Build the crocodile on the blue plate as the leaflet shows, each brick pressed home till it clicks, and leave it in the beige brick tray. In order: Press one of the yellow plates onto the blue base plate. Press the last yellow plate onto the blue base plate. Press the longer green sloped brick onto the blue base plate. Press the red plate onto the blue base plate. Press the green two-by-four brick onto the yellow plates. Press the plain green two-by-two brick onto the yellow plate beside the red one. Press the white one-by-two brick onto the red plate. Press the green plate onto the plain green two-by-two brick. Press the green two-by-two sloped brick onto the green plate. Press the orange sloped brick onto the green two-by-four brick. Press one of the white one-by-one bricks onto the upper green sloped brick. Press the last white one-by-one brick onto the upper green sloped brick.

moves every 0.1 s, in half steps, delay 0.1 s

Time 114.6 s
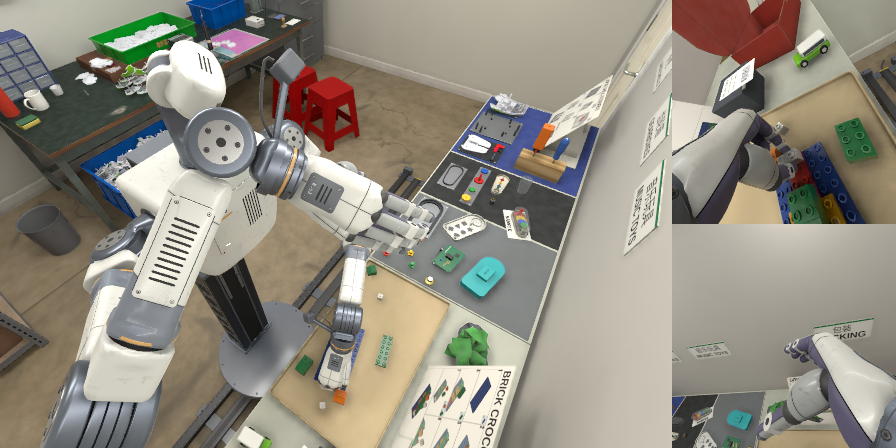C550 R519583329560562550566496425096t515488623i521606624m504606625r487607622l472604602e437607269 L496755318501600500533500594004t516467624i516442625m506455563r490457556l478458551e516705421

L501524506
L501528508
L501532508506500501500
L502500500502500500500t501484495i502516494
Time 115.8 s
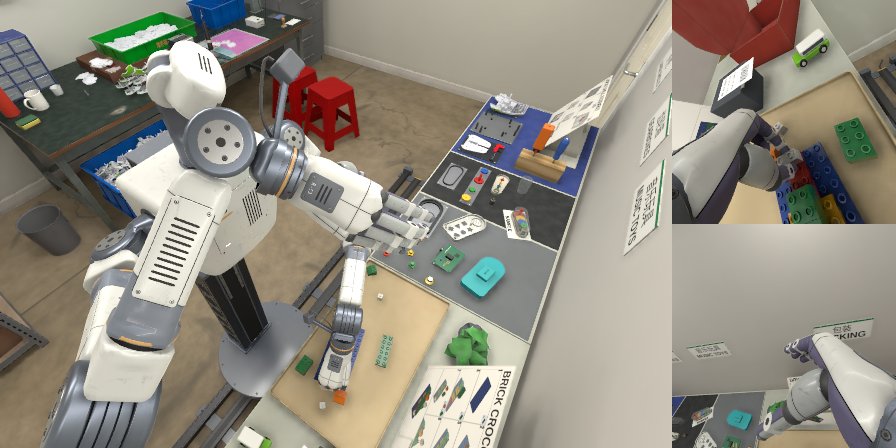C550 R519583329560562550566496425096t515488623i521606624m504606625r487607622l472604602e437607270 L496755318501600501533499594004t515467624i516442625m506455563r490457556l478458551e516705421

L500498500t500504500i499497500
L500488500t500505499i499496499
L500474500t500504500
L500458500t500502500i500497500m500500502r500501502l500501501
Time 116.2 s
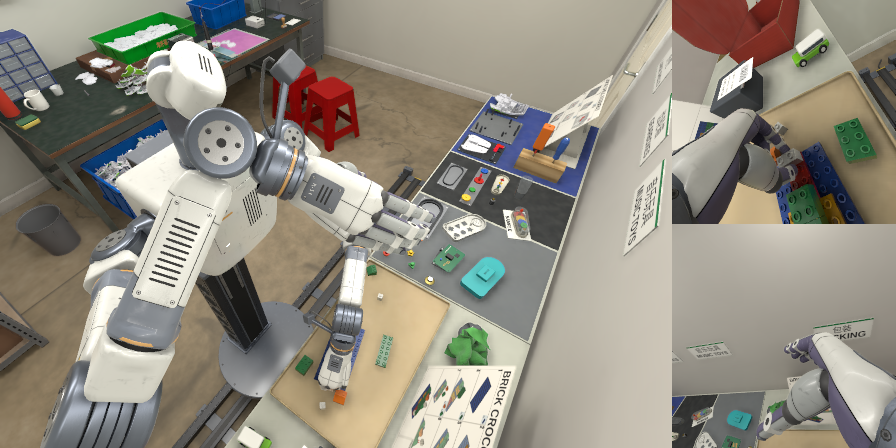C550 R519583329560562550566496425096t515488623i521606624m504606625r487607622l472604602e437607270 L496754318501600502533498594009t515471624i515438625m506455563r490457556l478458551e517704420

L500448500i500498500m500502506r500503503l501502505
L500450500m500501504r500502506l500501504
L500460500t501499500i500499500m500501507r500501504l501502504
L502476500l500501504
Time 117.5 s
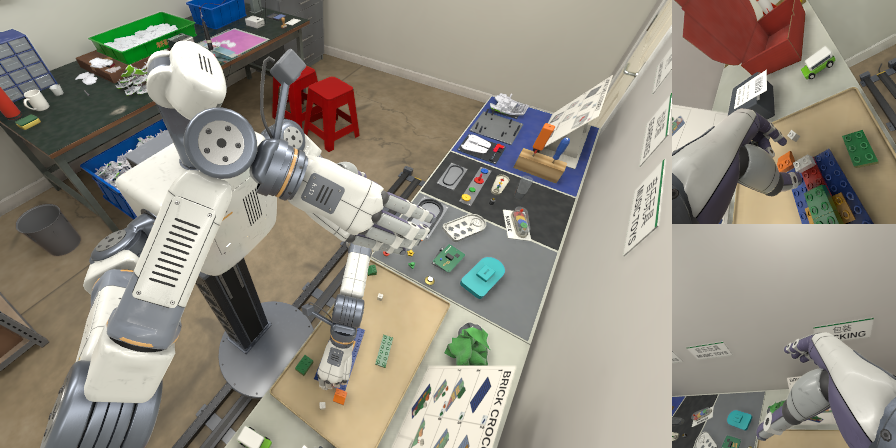C550 R519583329560562550566496425096t515488623i521606624m504606625r487607622l472604602e437607270 L496743318501600502533498594036t515487627i514416628m507457574r490460565l478461559e520702420

Lr500500501
hold
hold
hold
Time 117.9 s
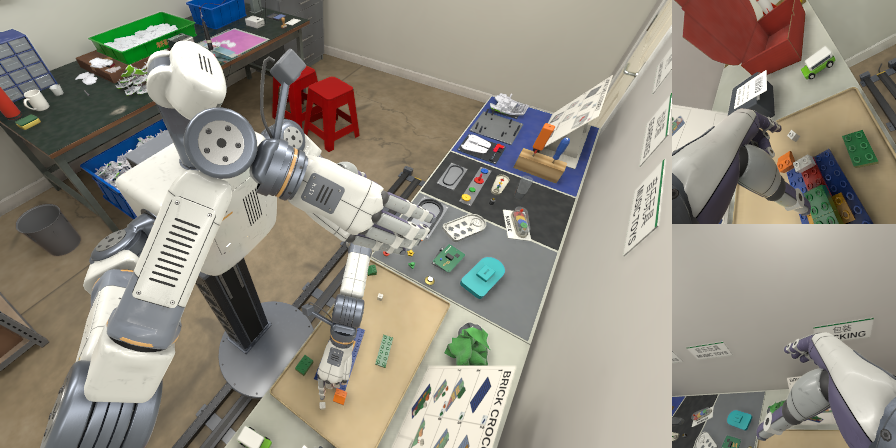C550 R519583329560562550566496425096t515488623i521606624m504606625r487607622l472604602e437607270 L496743318501600502533498594071t515512623i515396624m507457574r490460566l478461559e520702420

L506500503500492500500t501489501i500512501
L513502508500484500500
L522504514500476500500t500487500i500512500
L528504517500470500500t500490496i500511490
L533504520500464500500t499489489i500512484
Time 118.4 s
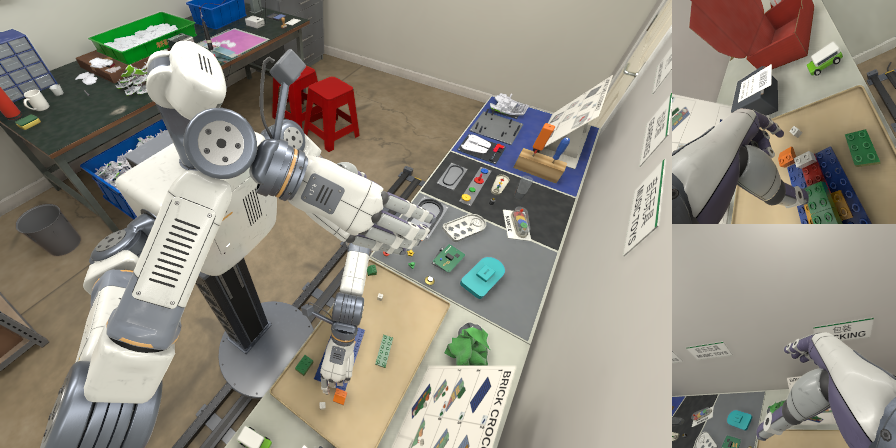C550 R519583329560562550566496425096t515488623i521606624m504606625r487607622l472604602e437607269 L498743319501600502525498597053t516500624i515408625m507457574r490460566l478461559e519703422

L537504521500460500500t501488484i501511484
L539504523500458500500t500490486i500503492
L539504523500458500500t500495492i500503497
L537504523500458500500t500496497i500503499
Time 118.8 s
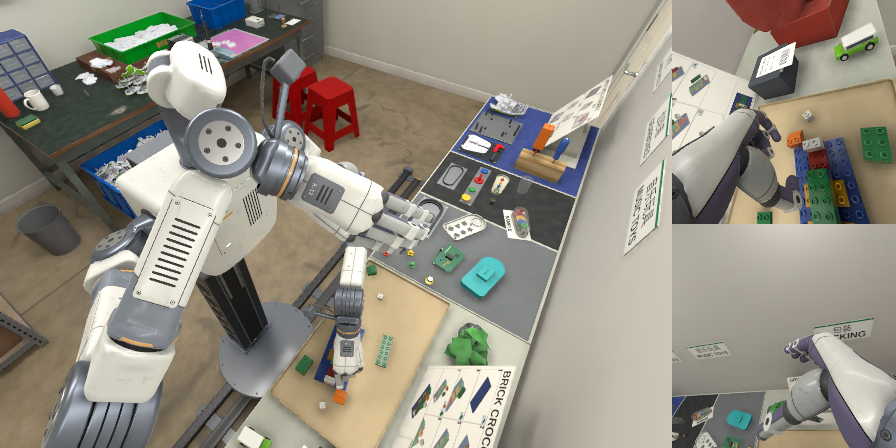C550 R519583329560562550566496425096t515488623i521606624m504606625r487607622l472604602e437607269 L505744323500600502500498600031t516485610i516422609m507457574r490460566l478461559e517705427

L539504523500458500500t500501501i500501499
L539506523500458498500t501496499i501505498m500500498r500500499l501500499
L539504523500458498500t500499500i500501500m499500500r500500501l501500500
L537504521500458498500t500498499
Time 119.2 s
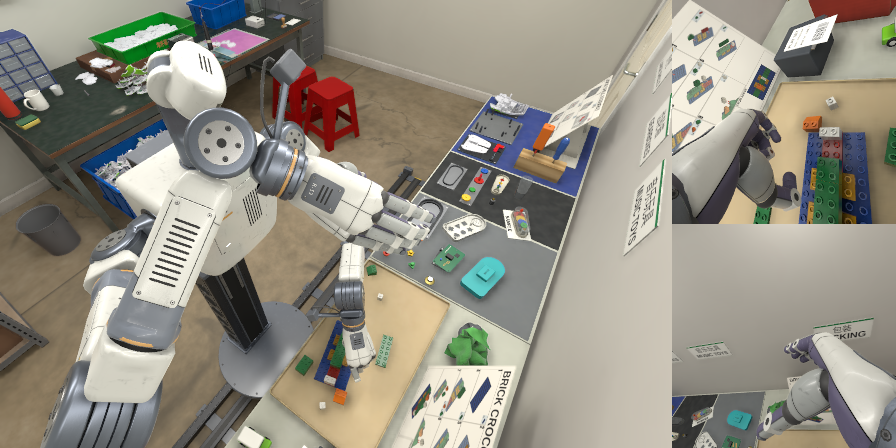C550 R519583329560562550566496425096t515488623i521606624m504606625r487607622l472604602e437607269 L512744327499600501473498596028t516483608i516424607m507457574r490460566l479461559e513708432

L537504521500458500500m500500501r500500501l500500501
L537504521498458500500i500499500
L539506523500458500500
L539504523500458500500
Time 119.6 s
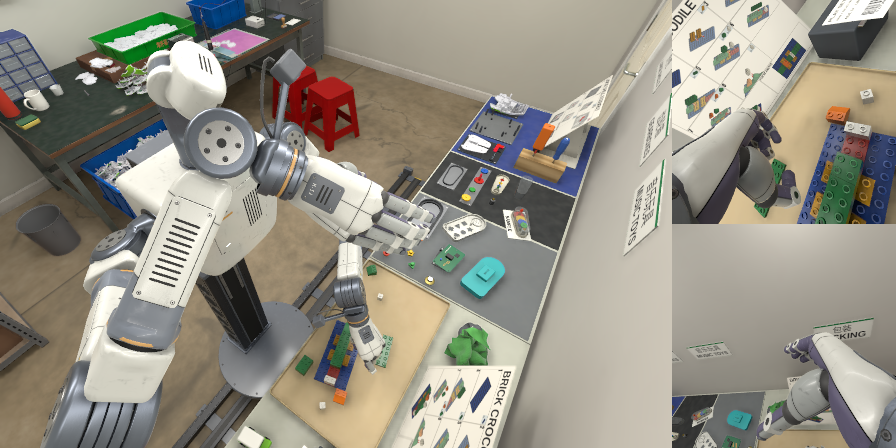C550 R519583329560562550566496425096t515488623i521606624m504606625r487607622l472604602e437607269 L519745331499600501448499585025t516481607i516425608m506457574r490460566l479461560e509711434

L537504523500458498500
L537504523500458498500
L537506523500458498500e487506496
L539506521500458500500
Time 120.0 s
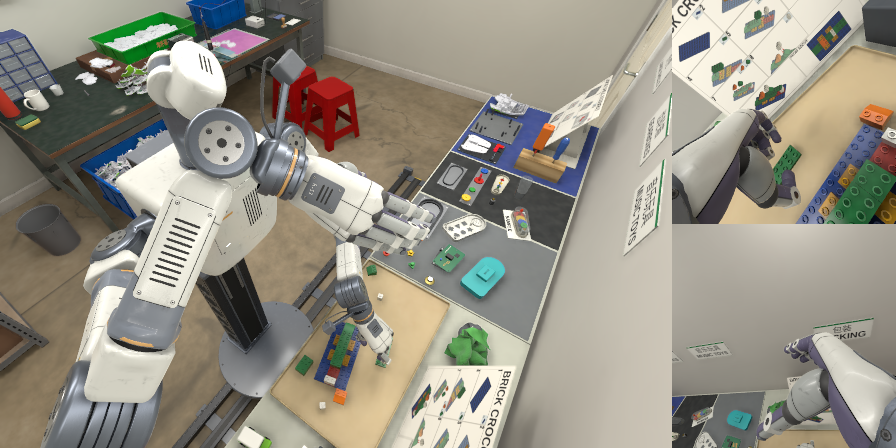C550 R519583329560562550566496425096t515488623i521606624m504606625r487607622l472604602e437607269 L526746335499600500426499568025t516481607i516425608m506457574r490460567l479461560e505713434

L539510521500458500500
L535516520500462500500
L531522520500466498500
L522532514500474498500
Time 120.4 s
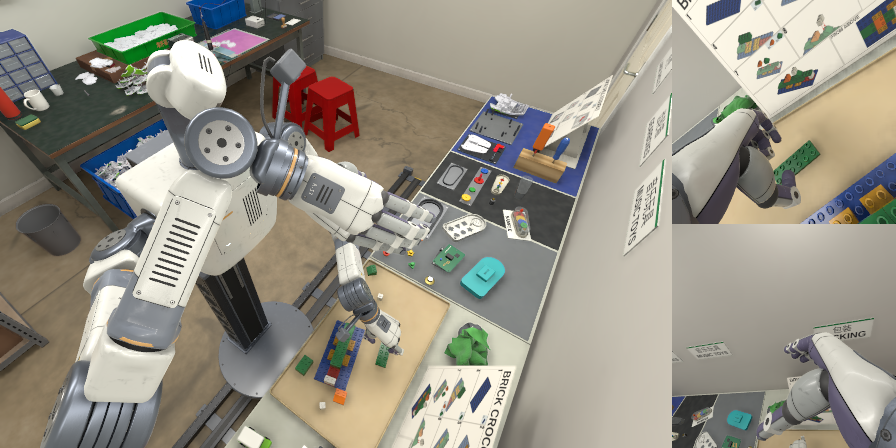C550 R519583329560562550566496425096t515488623i521606624m504606625r487607622l472604602e437607269 L534748339499600500411499545025t516481607i516425608m506457574r490460566l479461560e503714433

L515536509500484500500
L506528503500494500500
L502514500500498500500
L500502500
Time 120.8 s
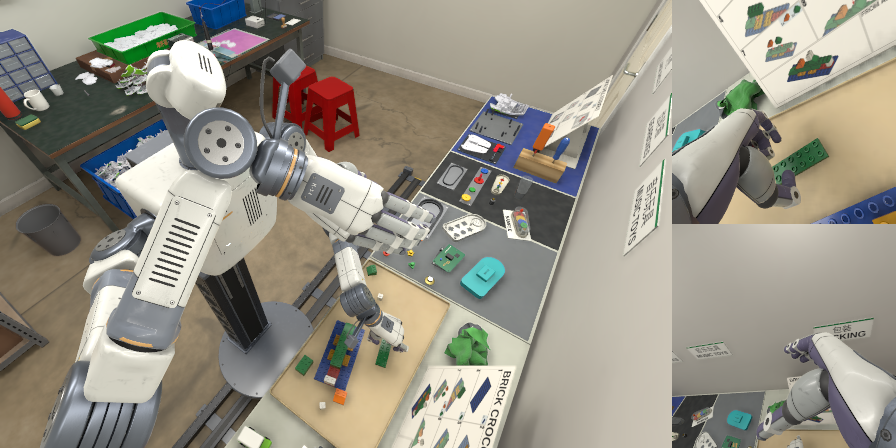C550 R519583329560562550566496425096t515488623i521606624m504606625r487607622l472604602e437607269 L537754341499600500406499534025t516481607i516425608m506457574r490460567l479461560e500715432

hold
hold
L500510500
L500522500
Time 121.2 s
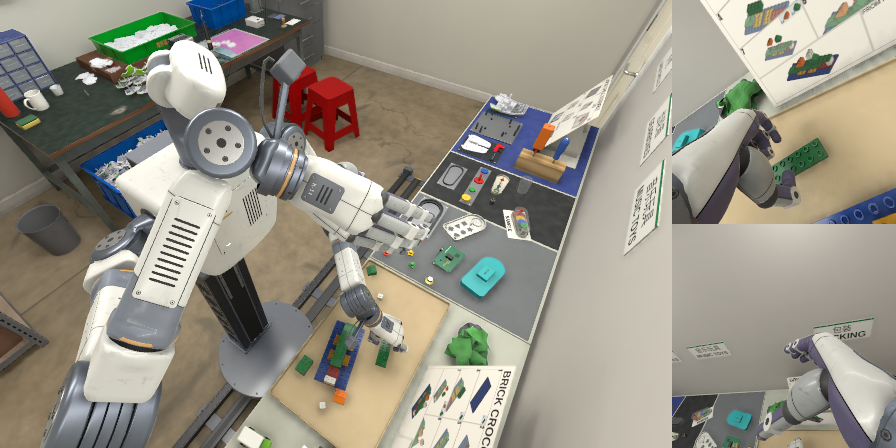C550 R519583329560562550566496425096t515488623i521606624m504606625r487607622l472604602e437607269 L537754341499600500406500534025t516481607i516425608m506457574r490460566l479461560e500715432

L500536500
L500538500t501496500i501505500
L500534500
L498526500500500498500t501496500i501505500
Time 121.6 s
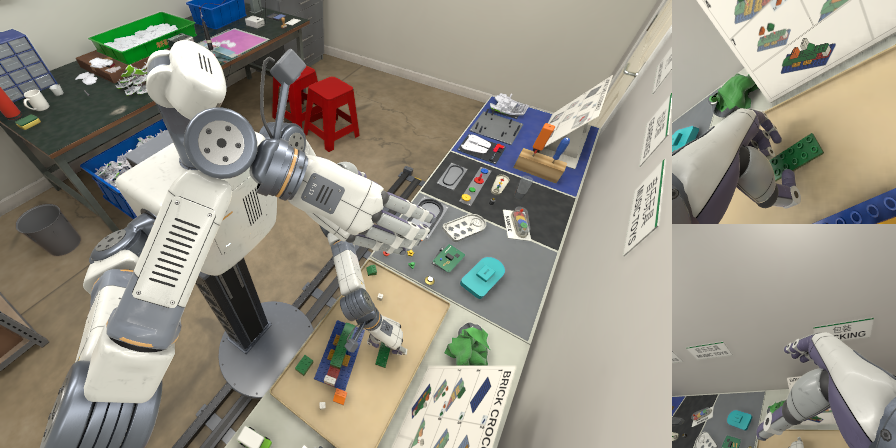C550 R519583329560562550566496425096t515488623i521606624m504606625r487607622l472604602e437607269 L537760341499600500406499534023t516479607i517427608m506457574r490460566l479461560e499716432

L500516500i500505500
Li500505500
Lt500498500i500505500
Lt500497500i500505500
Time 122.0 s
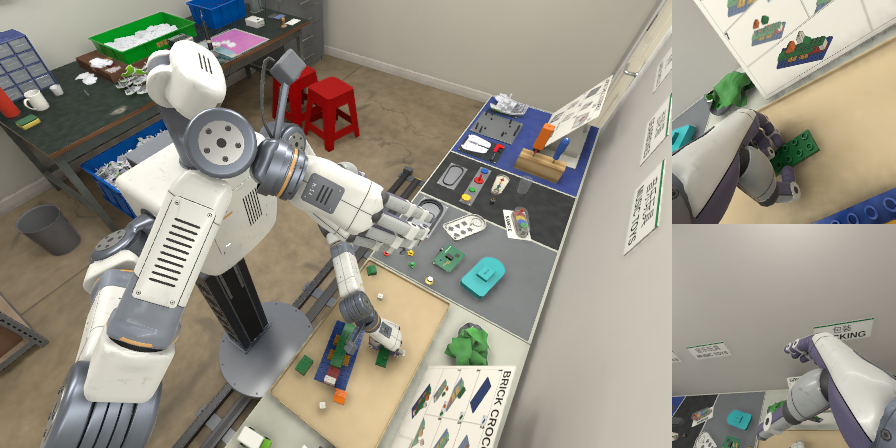C550 R519583329560562550566496425096t515488623i521606624m504606625r487607622l472604602e437607269 L537763341500600500406500534017t517476607i517433608m506457574r490460567l479461560e498716432

Lt500500499i500501500
Lt500498498i501503498m500500499r500500499l500500499
Lt500495498i501505497m500500497r500500497l500500497
L498492500t500494498i501506497l501500497e508498501
L498478500m500500497r500500497
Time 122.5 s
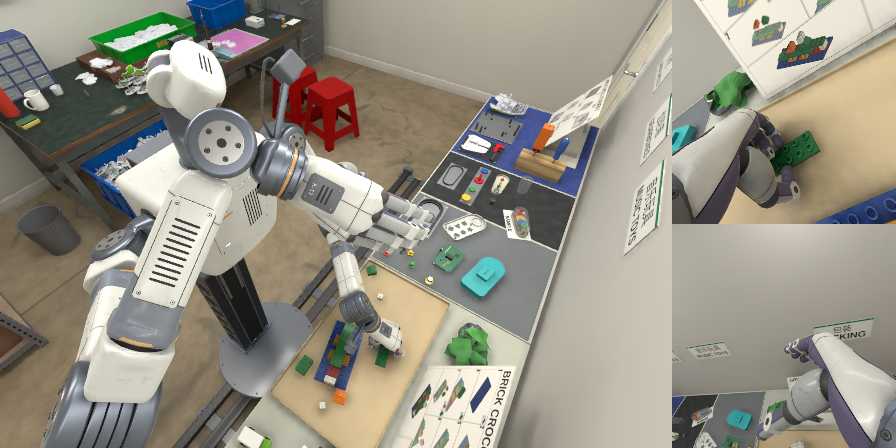C550 R519583329560562550566496425096t515488623i521606624m504606625r487607622l472604602e437607269 L537763341500600500406500534016t517476606i518434608m506457573r490460565l479461559e498716432

L492456497t500494498i501508497m500500497r500500497l501499497
L481436491m500500497
L452432482m500500497r500500497
L420444468t500494497m500500497r500500497l500500498
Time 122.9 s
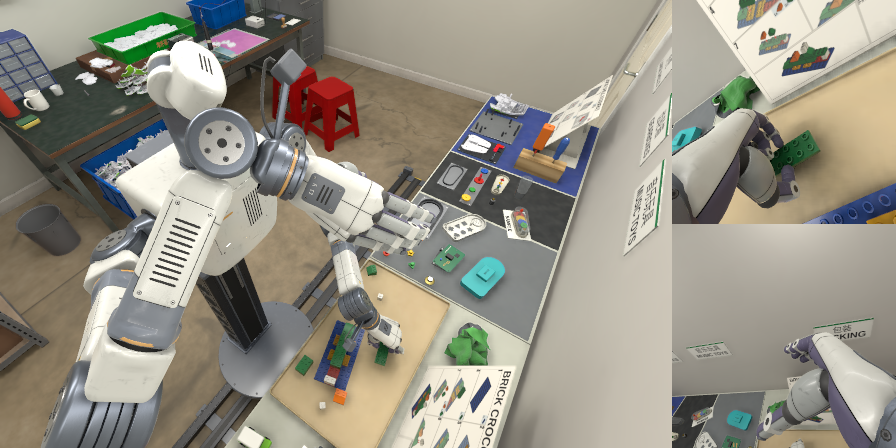C550 R519583329560562550566496425096t515488623i521606624m504606625r487607622l472604602e437607270 L536756341500600500406500534016t517475607i517433608m506456569r490460562l479460555e499716432

L393464459e463512457
L384484454m500500497r500499497l500500498e455512454
L386498456e451512455
L391508459e447512456
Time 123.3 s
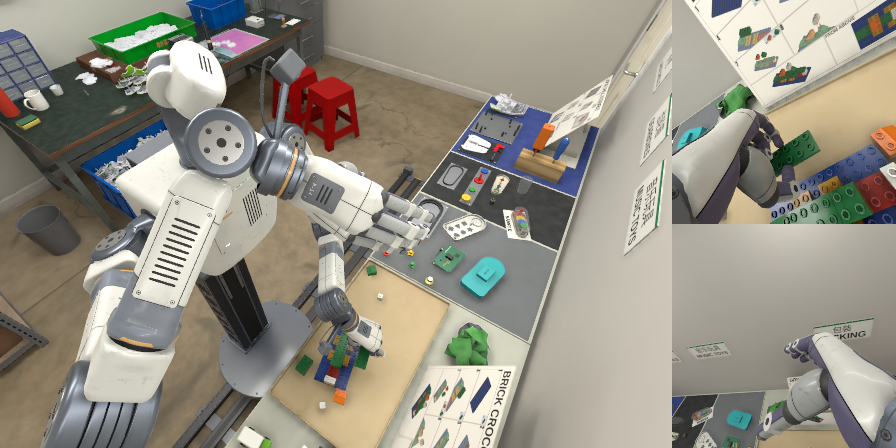C550 R519583329560562550566496425096t515488623i521606624m504606625r487607622l472604602e437607269 L518748334501600500406501534016t517475607i517433608m506456566r491460559l479460553e493718425

L416514469m500499498r499499498l500499499
L445522478
L473526489
hold
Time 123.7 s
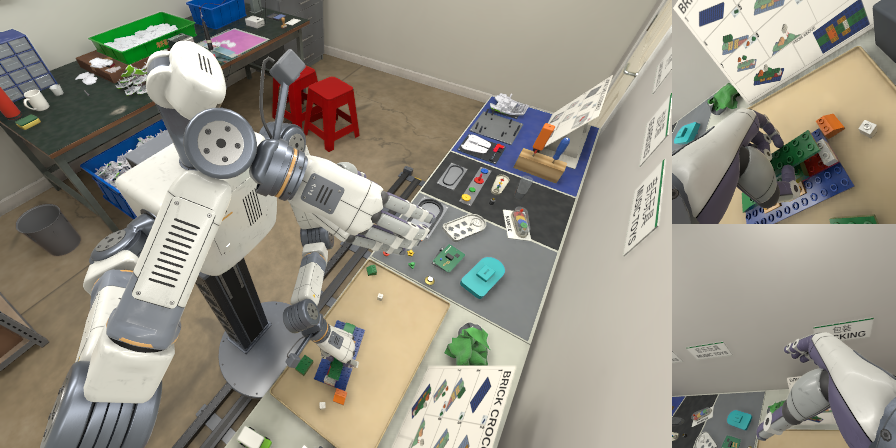C550 R519583329560562550566496425096t515488623i521606624m504606625r487607622l472604602e437607270 L501750328501600500406500534016t517475607i517433608m506456563r490458556l479459552e484719418

L498506500r500499499l500499499
hold
hold
hold
L500502500498502502500
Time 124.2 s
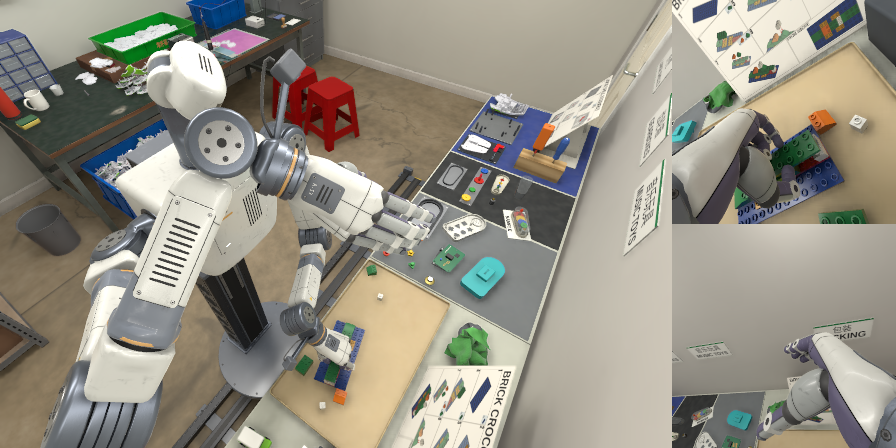C550 R519583329560562550566496425096t515488623i521606624m504606625r487607622l472604602e437607270 L500752328500600500406500534016t517475607i517433608m506455563r490457556l478458551e483720418

L500504500495504503500
L500506500
L500506500
L498508500
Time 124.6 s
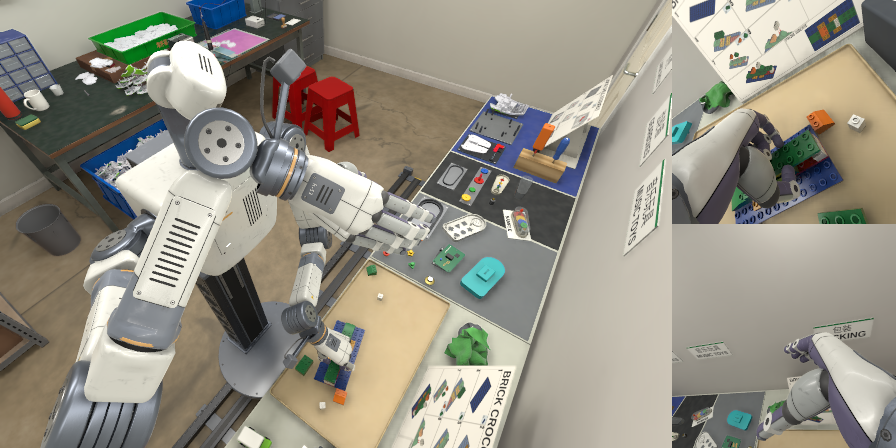C550 R519583329560562550566496425096t515488623i521606624m504606625r487607622l472604602e437607269 L500753328499600498406500535016t517475607i517433608m506455563r490457556l478458550e483720420

L498508500
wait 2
Lt500496498i501506498
L500502500t500498499i500502499
L500504500t500501500i500499500
Lt500504500i500497500
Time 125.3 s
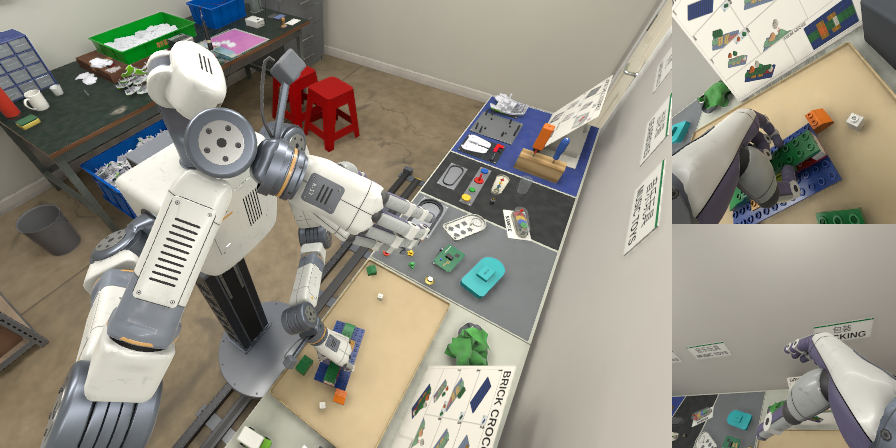C550 R519583329560562550566496425096t515488623i521606624m504606625r487607622l472604602e437607269 L500754328499600498406500535016t517475607i517433608m506455563r490457556l478458550e483720420

Lt499506501i499495500
L500496500t499504500
L500490500i499496500m500501504r500502502l500501501
L500486500t500499499m500501507r500502506l501502505
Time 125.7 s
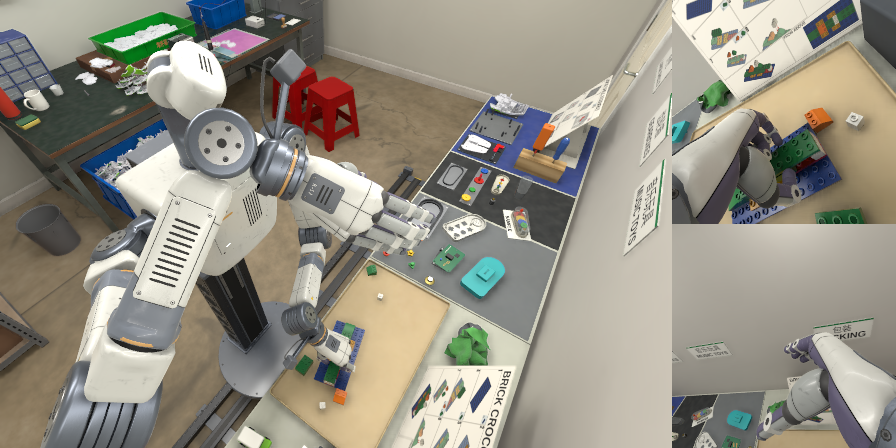C550 R519583329560562550566496425096t515488623i521606624m504606625r487607622l472604602e437607270 L500754328499600498406499535023t517480608i517429608m506455563r490457556l478458550e483720420

L500486500m500502507r500501505l500502504
L502488502t501488499i501511499m500500508r500501508l501502508
L503494507t500494499i501506498m500500504r500500505l501501505
L502498511502498498500i501504500m500499503r500500505l501500504
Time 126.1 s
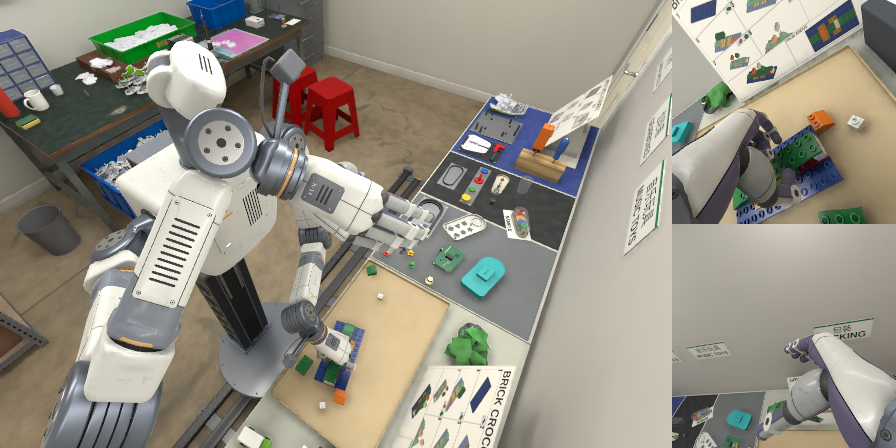C550 R519583329560562550566496425096t515488623i521606624m504606625r487607622l472604602e437607270 L500752328499600498406500535020t517478607i517429608m506457571r490460562l478461556e483720420

L502500513504498499500t500495500i500503500r500500502
L501500508504498499500t500496498i501509497m500500499r500500499l500500499
Lt500501500i500504500m500500501r500501500l500500501
L500502502t501499501i500502501r500500501l500500501
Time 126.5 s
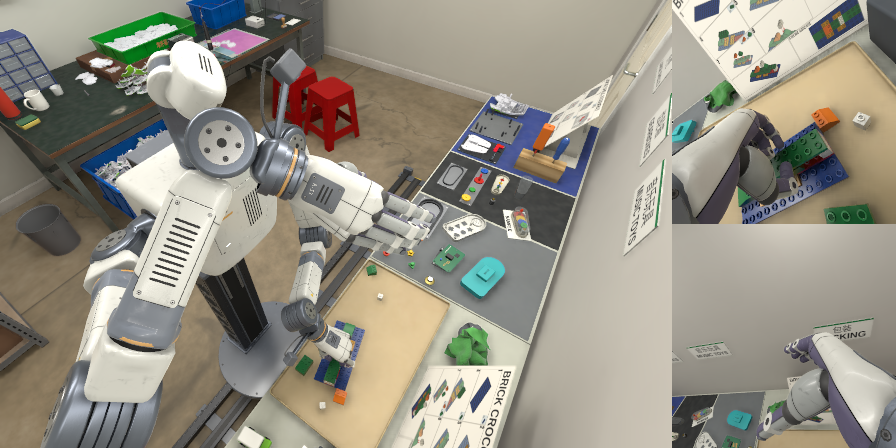C550 R519583329560562550566496425096t515488623i521606624m504606625r487607622l472604602e437607270 L500751330499600500406500534008t517469606i518437607m506457574r490460566l479461559e483720420

L500506500r500500501l500500501
L500512502t501498500i500501500
L500514502t501491495i502509495m500500498r500499498l500500498
L500514502t500499500i500500501m499500500r500500499l500500499
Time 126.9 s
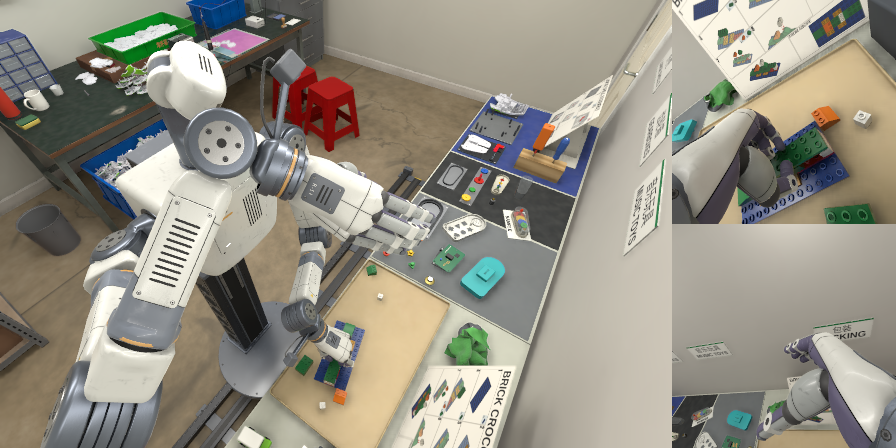C550 R519583329560562550566496425096t515488623i521606624m504606625r487607622l472604602e437607269 L500752330500600500406500534006t518469607i518438608m506457574r490460566l479461560e483720421

L500516502502500500500i500498502r500500501
L499518504i498494504m500500501r500500501
L501522504504500501500t499504503i498493504
L501528506t499505503i498493504
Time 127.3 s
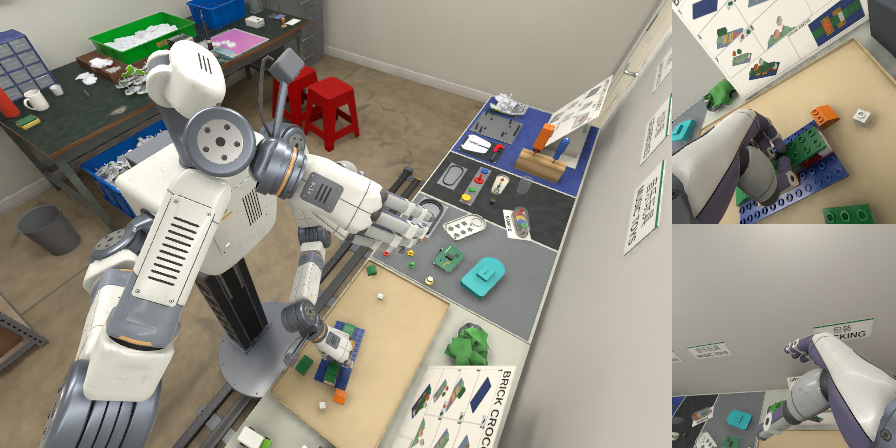C550 R519583329560562550566496425096t515488623i521606624m504606625r487607622l472604602e437607269 L500753330500600500406500534000t518464604i519443605m506457574r490460566l478461559e483720421

L501532506506498501500t499506504i498492505
L503534509t500507505i498491505
L503534509506500503500t500508505i498491506
L502538511506500503500i498490507e505500507
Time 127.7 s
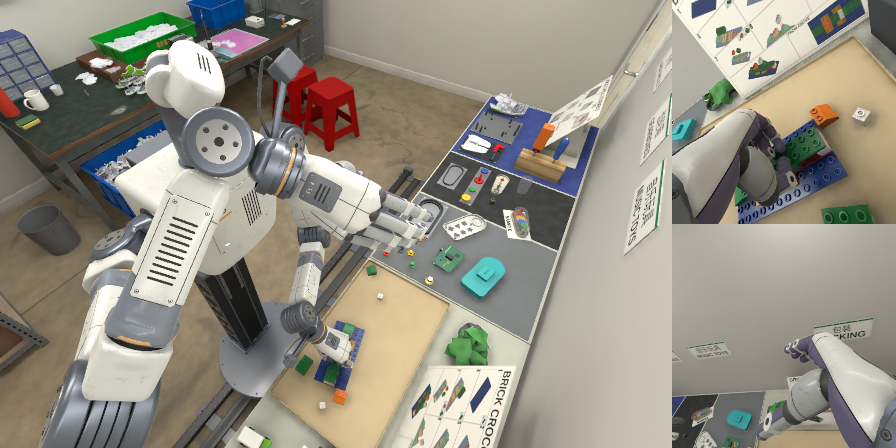C550 R518583329560562550566496425096t515488623i521606624m504606625r487607622l472604602e437607269 L500754330501600500406500534000t517464604i519442605m506457574r490460566l478461559e483720421

L502544511508500503500t500508505i498489507
L502546511i498491506
L505502497500500500500t500502503i499498504m500500499r500500499
Lt501498502i500501502m500500497r500500497l501499498
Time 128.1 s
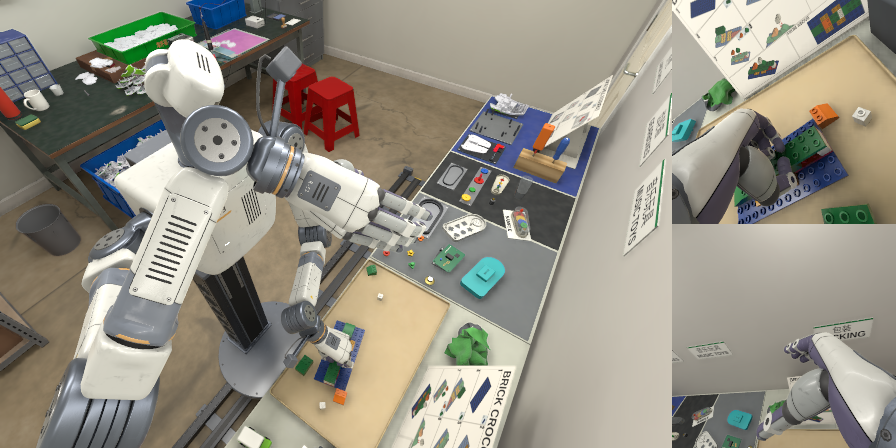C550 R518583329561562550566495425096t515488623i521606624m504606625r487607622l472604602e437607269 L500754330500600501406500534001t518465603i519442603m506457574r490460566l478461559e484720420

Lt501495500i501504500
Lt501493497i501506497m500500497r500500497l501499497
Lt500495498m500500497r500500497
Li500502500m500500497l500500498
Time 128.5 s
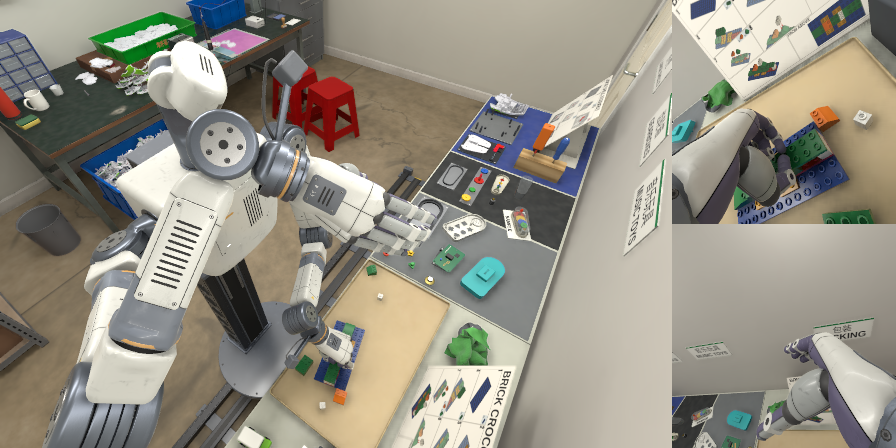C550 R519583328560562550566496425096t515488623i521606624m504606625r487607622l472604602e437607270 L501754329500600500406500534000t518461603i520445604m506457571r490460563l479460557e484720420

L500498502t499501502i499498502m500500497r500500497l500500498
L500486500t499508504i498491505m500500502r500500502l500500503
L500470500i498489505l500500503
L500468500i499493502
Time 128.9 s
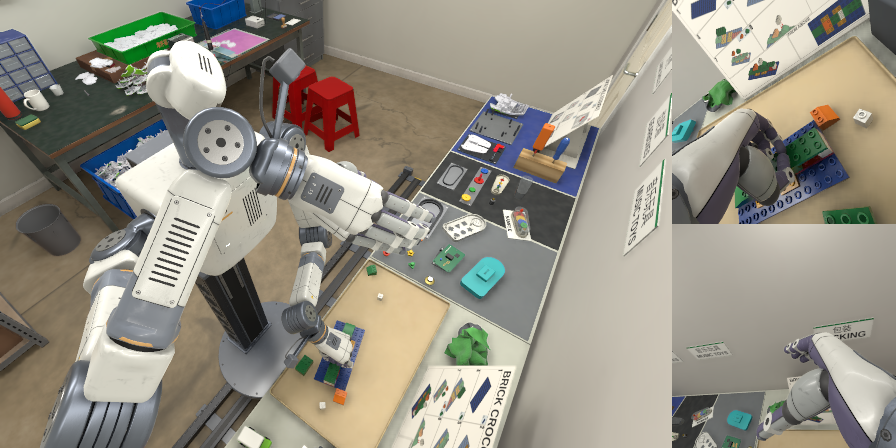C550 R519583329560562550566496425096t515488623i521606624m504606625r487607622l472604602e437607270 L501754330500600501406500534000t518461604i519444606m507457568r490460561l479460555e483720421

L500480500i500499500m500500502r500500502l500500502
L500494500m500500503r500500502
Lr500500502
Lr500500502l500501501
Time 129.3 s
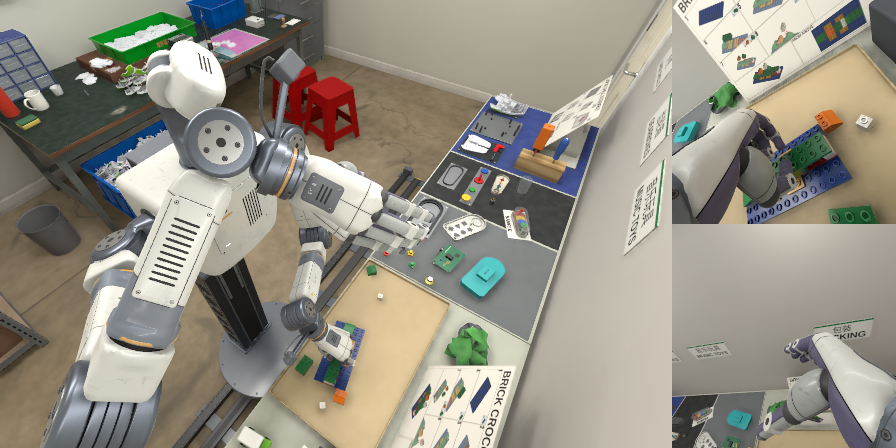C550 R519583329560562550566496425096t515488623i521606624m504606625r487607622l472604602e437607270 L501749330500600500406500534005t517467606i518438608m507457572r490460564l479460559e484720420

Lt501501501i500499501
Lt501507508i498492510
Lt501518516i497476517
Lt499532517i497467515
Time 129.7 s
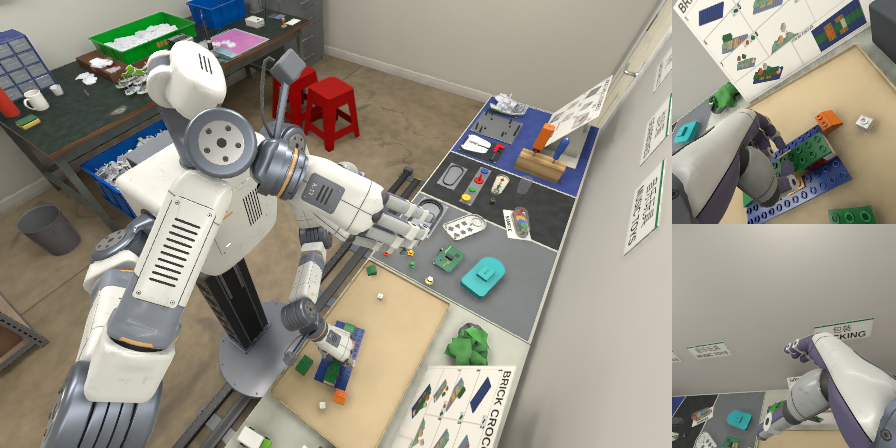C550 R519583329560562550566496425096t515488623i521606624m504606625r487607622l472604602e437607269 L501749330500600500406500534012t518471611i517433615m507457574r490460566l478461560e484720420

Lt499536509i499466505
hold
Lt498514498
hold
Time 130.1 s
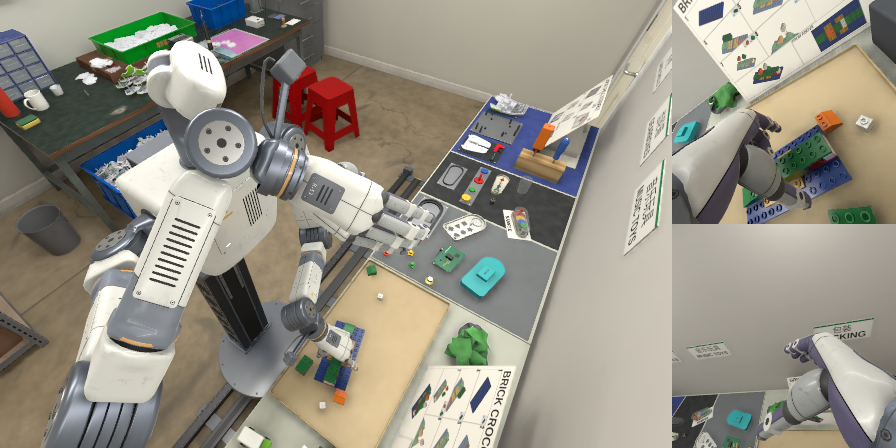C550 R519583329560562550566496425096t515488623i521606624m504606625r487607622l472604602e437607269 L501749330500600500406500534068t517509624i515396624m507457574r490460566l478461560e484720420

hold
L504486511498504502500t499490501i500510502
L510474526496510501500t499489501i500517502
L518470550491518505500t499486501i500516501
L525476569487524506500t500488500i500511500
